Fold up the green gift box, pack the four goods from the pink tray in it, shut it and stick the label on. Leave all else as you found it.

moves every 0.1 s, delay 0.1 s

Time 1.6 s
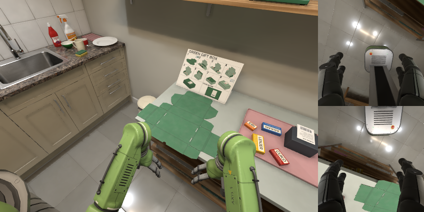C544 R555653302500600500402500518126t518426647i518574647m482574647r482426647e552618230 L484660317500600500598500483126t518574647i518426647m482426647r482574647e455620250 E510544

R500500499 L500500499
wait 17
R503499500500500499500 L498498501501500501500t500499500i500501500m500501500r500499500
R518499503499498492500t500506500i500494500m500494500r500506500 L488492508503501505500t500494500i500506500m500506500r500494500e502499504
R535499505499497485500t500512500i500489500m500489500r500511500 L478486516505502510500t500488500i500512500m500512500r500488500e503498508
R545499508498496480500t500511500i500489500m500489500r500511500e500503510 L472483522506503513500t500489500i500511500m500511500r500488500e504496510
R549499509498494478500t500509499i500489499m500489499r500510499 L471485524507503514500t500491500i500511500m500511500r500489500
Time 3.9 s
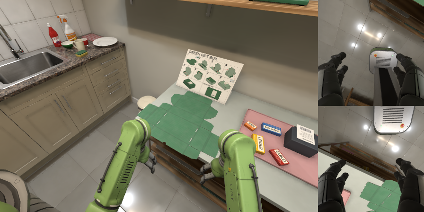C544 R567654304517598498402517514110t518437647i518563647m482563647r482437647e552618233 L476656324489599506597512480110t518563647i518437647m482437647r482563647e456619253 E510544

R552500511497493477500t500506500i500489500m500489500r500511500 L470490526507503515500t500494500i500511500m500511500r500489500
R554500512496492475500t500505500i500489500m500489500r500511500 L468496526507504516500t500495500i500511500m500511500r500489500
R556500514495491473500t500505500i500488500m500488500r500512500 L466499527507505517500t500495500i500511500m500511500r500489500
R557500518494489471500t500507500i500489498m500489498r500511498 L464500529508505519500t500493500i500511497m500511497r500489497
R558501524493486469500t500508500i500489493m500489493r500511493 L463501532508506520500t500492500i500511493m500511493r500489493
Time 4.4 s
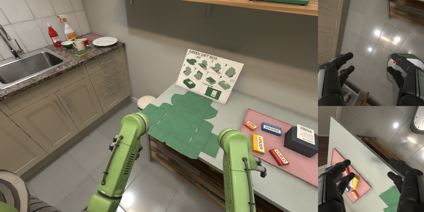C544 R597653311558582496418558496083t518447647i518546646m482546646r482453646e553624240 L458653338462591519588541477084t518553647i518454646m482454646r482546646e457621257 E510544

R558502529492483467500t500509500i500488487m500488487r500512487 L463501535508508522500t500492500i500512487m500512487r500488487
R553501536491480467500t500509497i500488486m500488486r500512486 L463501538508510524500t500491497i500512487m500512487r500488487
R547501543489478466500t500509494i500489491m500489491r500511491 L463501541508511525500t500491493i500511491m500511491r500489491
R538501551487475466500t500509490i500490496m500490496r500511496 L464501544508513527500t500491490i500511496m500511496r500490496
R529502558485473467500t500511487i500491499m500491499r500510499 L468501548508516529500t500490487i500509498m500509498r500491498
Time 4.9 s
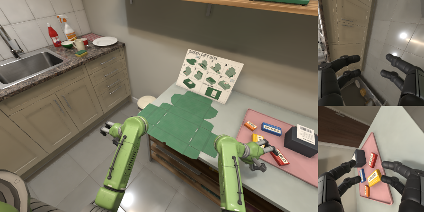C544 R624653332592537511470587460050t518462641i518528631m482528631r482472631e554633249 L438653360434565538558576471050t518538640i518472631m482472631r482528631e458627263 E510544

R518500564483470468500t500511490i500488499m500488499r500512499 L474502551507518531500t500489490i500512499m500512499r500488499
R508497569481468469500t500508495i500493500m500493500r500506500 L482502554506520531500t500491495i500505500m500505500r500493500
R495496573479466470500t500506498i500495500m500495500r500505500 L492502555504522531500t500493498i500505500m500505500r500495500
R484496573477464471500t500507499i500496500m500496500r500504500 L501502556503524531500t500495500i500504500m500504500r500496500
R474501571475463471500t500511500 L511503556501527531500t500495500i500504500m500504500
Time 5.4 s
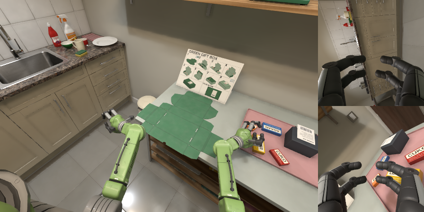C544 R628651365587502550536568436027t518474631i518517631m482517631r482482631e557636258 L429653385427526563506594468027t518526631i518482631m482482631r482517631e459633269 E510544

R465506566474462472500t500503499i500496498m500496498r500504498 L520502555499529530500t500493500
R457507558474462472500t500507496i500487493m500487493r500513493 L530502552498531528500t500494500
R452503549474462471500t500503500i500500501m500500501r500500501 L539502549496533526500t500494500
R449499536474461470500t500504499i500496499m500496499r500504499 L546502543494535524500t500499499i500502499m500502499r500498499
R447498524475461470500t500502502i500506503m500506503r500494503 L551500535492536521500t500497498i500507497m500507497r500494497
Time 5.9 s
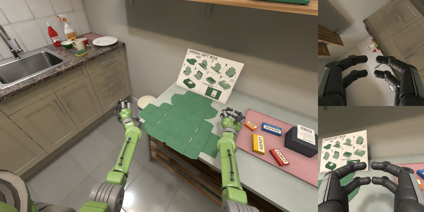C544 R604653399532505594595499468010t518484629i518510629m482510629r482490629e562634266 L447652416468498595440578481015t518517631i518485630m482485630r482514630e458635282 E510544

R448498511477461470500t500501501 L552501524489536518500t500499500i500501500m500501500r500499500
R450496500480461469500 L553499514487536516500t500498501i500498501m500498501r500502501
R454496489483461468500i500502501m500502501r500498501 L553498503486537513500t500499501
R460496481486462468500 L550497492484536511500
R466497473489462468500 L544498479481534509500
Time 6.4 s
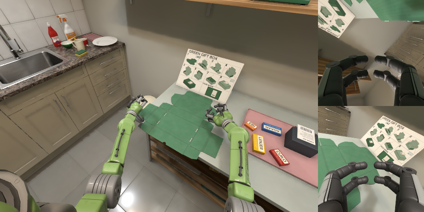C544 R578653398480536591577448537013t518485630i518514630m482514630r482486630e565633268 L475653423527518595419557512013t518515631i518486630m482486630r482514630e456630287 E510544

R472497468491462469500 L537497469479532508500
R479498464493463470500 L527498459477529507500
R485497461495464471500 L519497452476526508500
R491497459496466472500 L508498446475522510500
R496497459497467473500e502496503 L498498444476519512500e497475499
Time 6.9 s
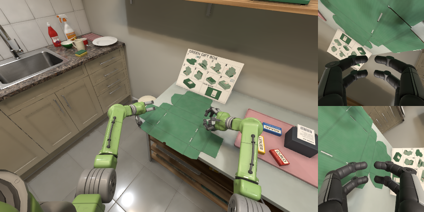C544 R568653379457563565505430571013t518485630i518514630m482514630r482486630e566630268 L489653401558556559420553529013t518515631i518485631m482485631r482514630e454619286 E510544

R501498459497468474500e503495502 L489498446478514513500e498484501
R505498460498469476500 L483498450480510513500
R508499461498470477500 L479499455483507514500
R510498462498471478500 L477499459485505514500
R513498463498473479500 L475499463487503514500
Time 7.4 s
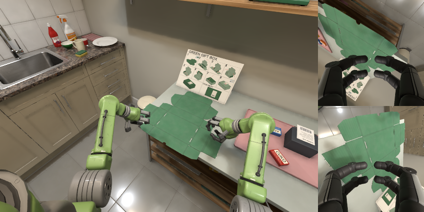C544 R571654359461583541441444558013t518485630i518514630m482514630r482486630e567629266 L480654376549582529413542527013t518515631i518485631m482485631r482514630e453614282 E510544

R515498464498474479500 L474499466489502514500e500499493
R517499466497475480500 L473499470491501514500e500506494
R519499467497476481500 L473499473493500514500e500508495
R521494468497477481500 L473494476494499514500e500503494
R520491470496479482500e498496496 L474491478495498513500e500500495
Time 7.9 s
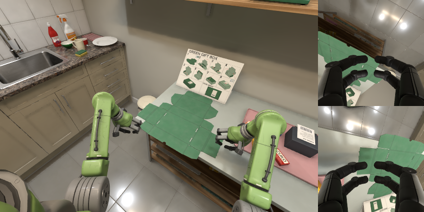C544 R580652341478595525407472526013t518485630i518514630m482514630r482486630e566627262 L465652361527595517405523522013t518515631i518485631m482485631r482514630e453614277 E510544

R513492481497486488500 L483493486e500499498
L494498494498500503500
hold
hold
hold
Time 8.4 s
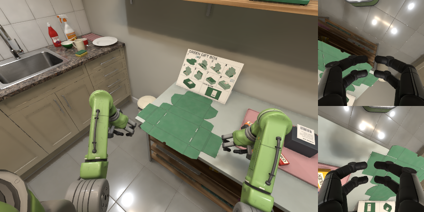C544 R584651336486597520403483514013t518485630i518514630m482514630r482486630e565627262 L461651358520597514404517521013t518515631i518485631m482485631r482514630e453614276 E510544

hold
R499499496 L499499497
L499499496
L500499497
R500499499
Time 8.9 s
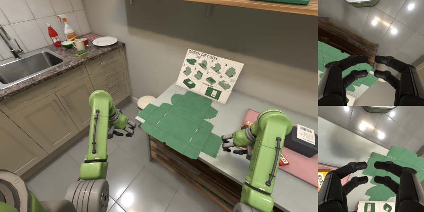C544 R584651336486597520403483514013t518485630i518514630m482514630r482486630e565627262 L461650358520597514404517521013t518515631i518485631m482485631r482514630e453614276 E510544

hold
hold
B501502498
B506509492
B513519482
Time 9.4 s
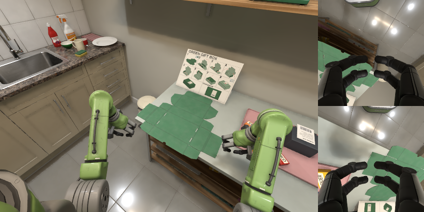C544 R583651336486597520403482514013t518485630i518514630m482514630r482486630e564627262 L460650358520597514404517521013t518515631i518485631m482485631r482514630e452614277 E510544

B520529473
B525537465
B531544458
B535550452
B538553449
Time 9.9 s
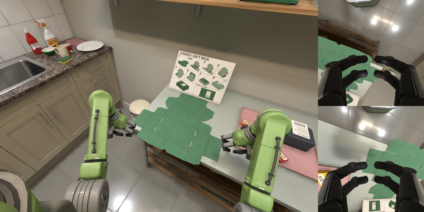C544 R584650336486597520403483514013t518485630i518514630m482514630r482486630e565627262 L461650358520597514404517521013t518515631i518485631m482485631r482514630e453614277 E510544

B539555447
B540555446
B538553448
B536550452
B532546457
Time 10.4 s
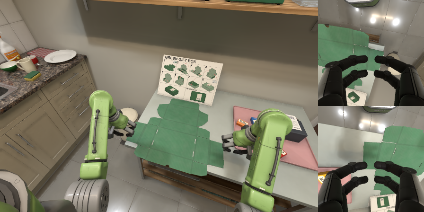C544 R584650336486597520403483515013t518485630i518514630m482514630r482486630e566627261 L461651357520597514404517521013t518515631i518485631m482485631r482514630e454614275 E510544

B527539463
B521530471
B514521480
B507511489
hold
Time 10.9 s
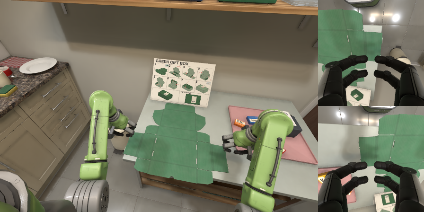C544 R584651335486597520403483515013t518485630i518514630m482514630r482486630e566627260 L461651357520597514404517521013t518515631i518485631m482485631r482514630e454614274 E510544

hold
hold
hold
hold
hold
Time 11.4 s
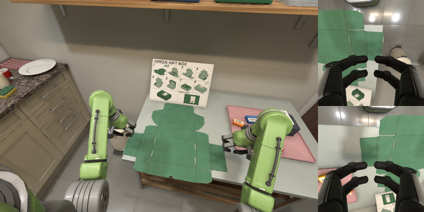C544 R584651336486597520403483515013t518485630i518514630m482514630r482486630e565627262 L461650358520597514404517521013t518515631i518485631m482485631r482514630e453614276 E510544

hold
hold
hold
R500496499 L500496499
R500490499e500490501 L500490500e500490501
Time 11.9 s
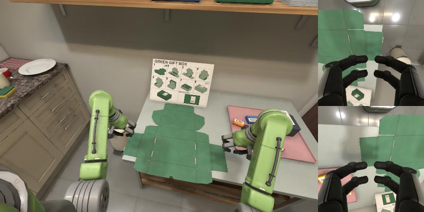C544 R584650336486597520403483515013t518485630i518514630m482514630r482486630e565626262 L461650358520597514404517521013t518515631i518485631m482485631r482514630e453614276 E510544

R499481499e500482501 L500481500e500482501
R500475499e500477501 L500476499e500477501
R500475499e500476501 L499476498e500477501
R500479499e500479501 L500479498e500479500
R499487499e500487500 L500487499e500486500
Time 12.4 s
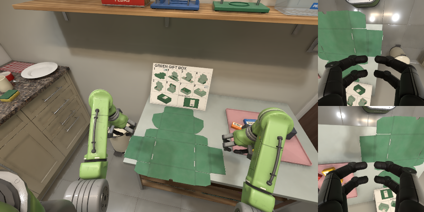C544 R584650336486597520403483514013t518485630i518514630m482514630r482486630e565626262 L461649358520597514404517521013t518515631i518485631m482485631r482514630e453614276 E510544

hold
hold
hold
R500499499
hold
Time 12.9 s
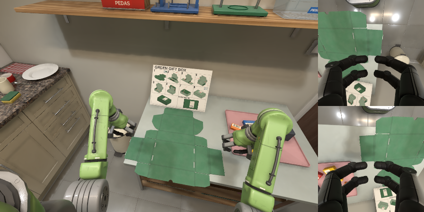C544 R584650336486597520403483515013t518485630i518514630m482514630r482486630e565626261 L461650358520597514404517521013t518515631i518485631m482485631r482514630e453613276 E510544

E494508
E479527
E464548
E458555
E469542
hold
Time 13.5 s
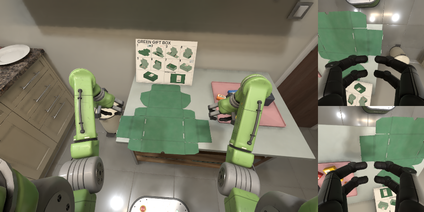C556 R567646350483597517401483500013t518485630i518514630m482514630r482486630e560622273 L442646353518597517402517506013t518515631i518485631m482485631r482514630e447610271 E501555

hold
hold
hold
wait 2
R493518488498500500500 L507518488498500500500
R486538478495500500500e491514477 L514538478495500500500
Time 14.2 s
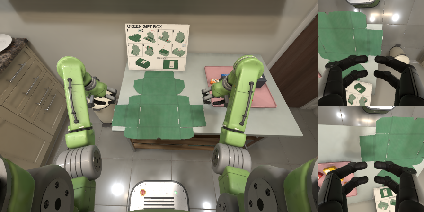C557 R564646351483597517402483498013t518485630i518514630m482514630r482486630e558623274 L440646352517597517402517504013t518515631i518485631m482485631r482514630e446610269 E500557

R482547472494500500500e489513469 L518548472494500500500
R482546472494500500500 L518547472494500500500
R482547473494500500500 L517547472494500500500
R482547474494500500500 L517546474494500500500
R482547474494500500500 L517547474494500500500
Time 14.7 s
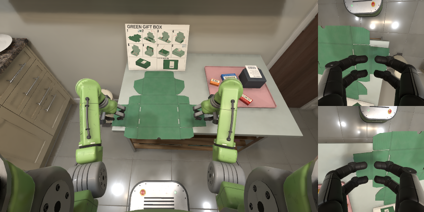C557 R556668339483598507401483500013t518485630i518514630m482514630r482486630e554630262 L448668340517598507402517502013t518515631i518485631m482485631r482514630e449618260 E500557

R484544475495500500500 L516544475495500500500
R490527484497500500500 L510527483497500500500
R496510492 L504510493
hold
hold
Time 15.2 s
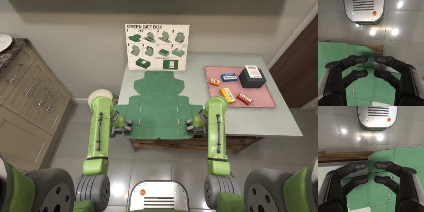C557 R549686329483599500401483501013t518485630i518514630m482514630r482486630e552635254 L454686330517599500401517501013t518515631i518485631m482485631r482514630e451624253 E500557

hold
L500499499
R500499500
R500499501
hold
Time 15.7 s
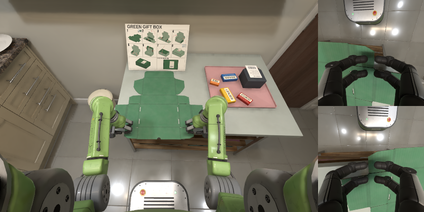C557 R549686330483599500401483501013t518485630i518514630m482514630r482486630e552635254 L454686330517599500401517501013t518515631i518485631m482485631r482514630e451624253 E500557

hold
hold
R500508499 L500508500
R500516498 L500516500
R500517498 L500517500
R500514499 L500514500
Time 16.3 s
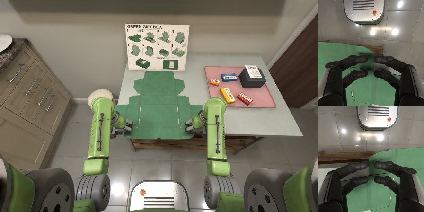C557 R549690330483599500401483501013t518485630i518514630m482514630r482486630e552637254 L454690330517598500402517501013t518515631i518485631m482485631r482514630e451625254 E500557

R500511499 L500511500
R500508499 L500509499
hold
R499505499r500498502
Lr500502503
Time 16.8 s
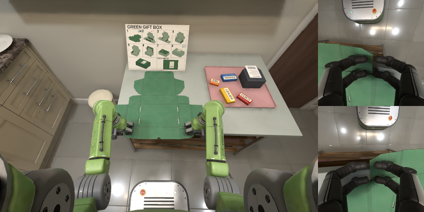C557 R549693331483599501401483501013t518485630i518514630m482514630r482487629e552638254 L454693332517599501401517501013t518515631i518485630m482485630r482513629e451626255 E500557

hold
Ri500501501m500501501r500497503 L501505498i500500501m500500501
R496502498 L505503498r500503503
R493500498 L508500497
R493499498i500501501m500501501r500497503 L508500498r500503504
R495499498r500497503 L506500498
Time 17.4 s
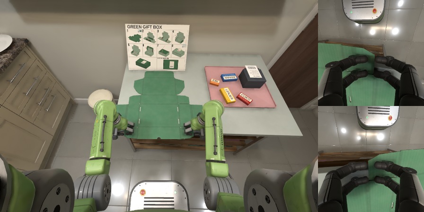C557 R548693330483599501401483501014t518485631i518515631m482515631r482485630e551637253 L456693331517599501401517501013t518515631i518486631m482486631r482515630e451626254 E500557

R496498498r500499503 L505498498
R496497499 L505497498
R496495499t500504499r500501501 L504496499
R496494499t500505498r500503500 L504495499t500495498r500497500
R496496499500500501500t500506497r500504499 Lt500494497r500496498
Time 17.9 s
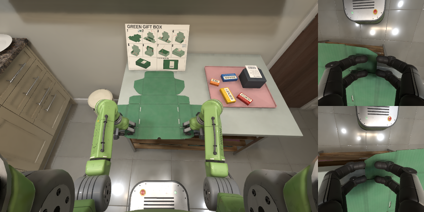C557 R547691330483599500401483501018t518481633i518515631m482515631r482481634e551637253 L457691330517599500401517501017t518519633i518485631m482485631r482519634e451625253 E500557

Rt500507496r500505498 Lt500493496r500495497
Rt500508496r500506497 L503499499t500492496r500494497
Rt500509495r500507496 Lt500491495r500493496
Rt500510495r500507496 Lt500491495r500492496
Rt500510495r500508496 Lt500490495r500492496
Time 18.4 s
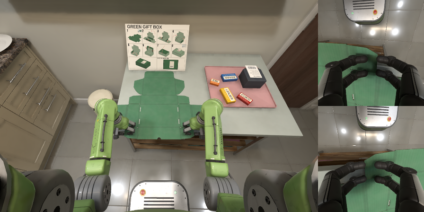C557 R547691329483599500401483501017t518482632i518515631m482515631r482482633e551637253 L457690330517599500401517501017t518518632i518485631m482485631r482518633e451625253 E500557

Rt500510494r500508496 Lt500490495r500492496
Rt500510494r500508496 Lt500490495r500491496
Rt500511494r500508496 Lt500490494r500491495
Rt500511494r500509496 Lt500489494r500491495
Rt500511494r500509496 Lt500489494r500490495
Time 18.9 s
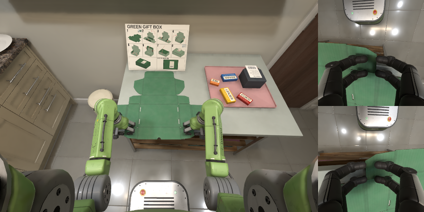C557 R547690330483599500401483501016t518483631i518515631m482515631r482483631e551637253 L456690330516599500401516501015t518517631i518485631m482485631r482517631e451625254 E500557

Rr500509496
Rt500511494r500509496
Rt500511494r500509496e500499500 Lr500490496e500507500
Rt500512494r500509496 Lt500489495
Rr500510495
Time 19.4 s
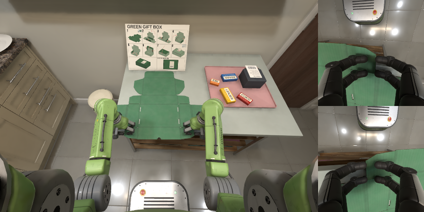C557 R548690330484599500401484500015t518484631i518515631m482515631r482484631e551636253 L456690330516599500401516501014t518516631i518485631m482485631r482516631e451626254 E500557

Lt500489495
Rt500512493 Lt500489494r500490495
hold
hold
Lr500490495
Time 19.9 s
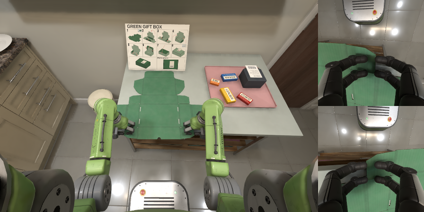C557 R548690330484599500401484500014t518485630i518515631m482515631r482485630e551636253 L456690330516599500401516501013t518515631i518485631m482485631r482515631e451626254 E500557

hold
Lt500489494r500489495
hold
Rr500510496
R493499499499500507500t500512495 L508499499499499493500
R492496499498500514500 L509497498497499486500
R491490499497501518500 L511491498497499482500
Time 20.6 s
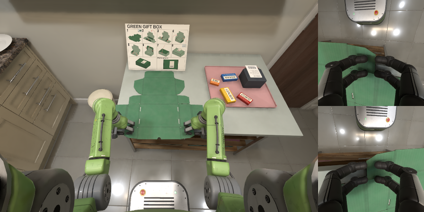C557 R548689330476597498403476500014t518485631i518515631m482515631r482485630e552635255 L456689330524597498403524500013t518515630i518485631m482485631r482515630e451626255 E500557

R488485499496501519500t500512494 L513485499497499481500
R483481499496501513500 L518481499496499487500t500489495
R479481499496500504500r500507499 L522482499495500496500r500492499
R475484500496499495500t500504500r500501503 L525485499496501505500t500496501r500498504
R474486500497499488500t500499503r500496506 L526487499497502512500t500501504r500503507
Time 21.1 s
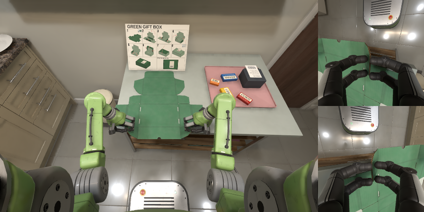C557 R541679330463593493407463503002t518497624i518515631m482515631r482496623e553631259 L463678331537593494407537498002t518503624i518485631m482485631r482503622e450621259 E500557

R472488499500499485500t500496504r500493508 L529489499500501514500t500505505r500506508
R471492498502499486500t500494505r500491509 L529492498502501514500t500507505r500509509
R470496498504499490500t500492504r500490509 L529496498503501510500t500508505r500511509
R471499499504499495500t500492503r500489508 L529499498504501505500t500506502r500512508
R473505498503500499500t500493502r500490506 L527505498504500501500t500504501r500512507
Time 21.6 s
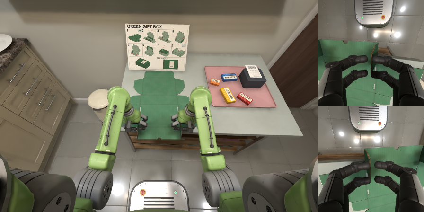C557 R527674330483598498402483501011t518488630i518515631m482515631r482490630e549630257 L477674330518598497402518500011t518512631i518485631m482485631r482509630e454619256 E500557

R475510498502500502500t500497501r500490505 L526510498503500498500r500511505
R478516498501500508500t500499500r500490505 L522516498501500492500t500501500
R482518500501500514500r500494502 L518517499500500486500t500501500r500502499
R488519499501500517500r500498500 L511519499500500484500r500497497
R495520499501500516500r500500499 L506520499501500484500r500495497
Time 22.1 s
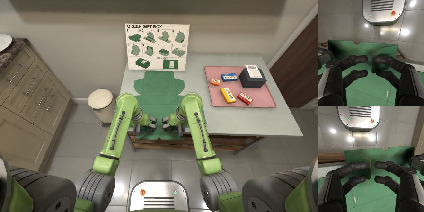C557 R516682330467595500405467500014t518485631i518515631m482515631r482480634e549633254 L488682330533595499405533500013t518514631i518485631m482485631r482518633e454623254 E500557

R498520498500500514500r500502498 L502520499501500486500r500495497
R499519499500500510500r500502498 L501519499500500490500
R500513500501501506500r500502499 L500513499500500494500
R500506499r500502499
R504492498499500497500 L496492499500500503500r500501501
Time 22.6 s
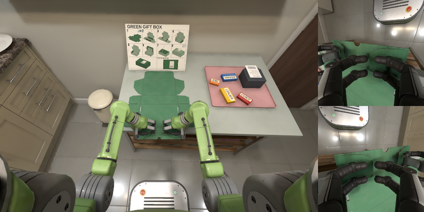C557 R516688331454589502411454500013t518486630i518515631m482515631r482485631e550636254 L489688331547588500412547501012t518513630i518485631m482485631r482512629e453627255 E500557

R510472499498499492500 L489472499500500509500
R519457503500500488500 L481457503500500512500r500502502
R526455505500500487500r500501500 L474455504500500513500r500501501
R530463511500500488500 L470463511500500512500r500501500
R532474520500500489500e500488527 L468474520500500511500
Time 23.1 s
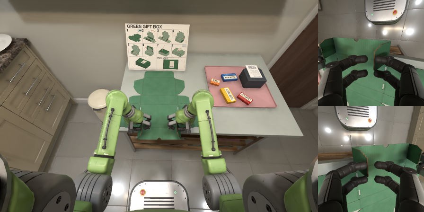C557 R526671332471596501404471500014t518485631i518515631m482515631r482485631e550629257 L478671333530596501404530501013t518515631i518485631m482485631r482514631e453619256 E500557

R532487531499500492500e502492534 L468487531499500508500
R531497539499500495500e504494540 L469497539499500505500e499495522
R530503543500500496500 L470503543500500504500
R528506543 L472505544
R524508543501500497500 L477508544500500503500
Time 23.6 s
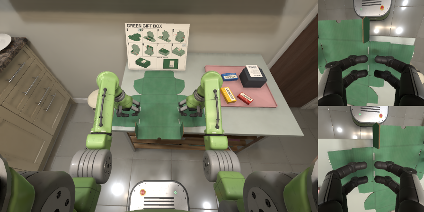C557 R542669351479598499402479501014t518485631i518515631m482515631r482486631e552625276 L462669352521598499402521501013t518515631i518485631m482485631r482515630e451614275 E500557

R518513542 L482513542
R513518544501500498500 L488518544
R508521545502500498500 L492522545502499502500
R506523546502500498500 L494523546
R505523545 L495523545502500502500
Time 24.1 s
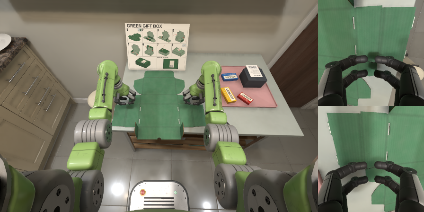C557 R549679374481598498402481500014t518485631i518515631m482515631r482486631e555619298 L456679375519598498402519500013t518515631i518485631m482485631r482515630e449611299 E500557

R504516532 L496516532
R502506514 L499507514
hold
R499497497502501499500
hold
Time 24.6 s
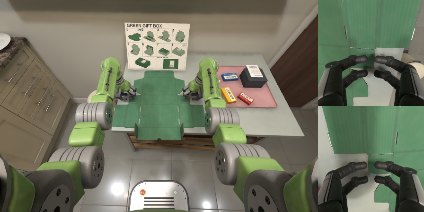C558 R550683383482598500402482500014t518485631i518515631m482515631r482486631e555614306 L455683383518598500402518501013t518515631i518485631m482485631r482515630e448607307 E500557

hold
L500500500
hold
R500500499
hold
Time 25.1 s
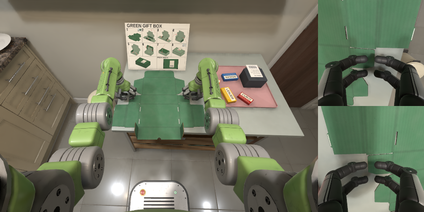C558 R550683383482598500402482501014t518485631i518515631m482515631r482486631e555614305 L455683383518598500402518501013t518515631i518485631m482485631r482515630e448607307 E500557

R500499498
hold
hold
R499511499e500493504 L500511499e500496505
R499521498 L501521498
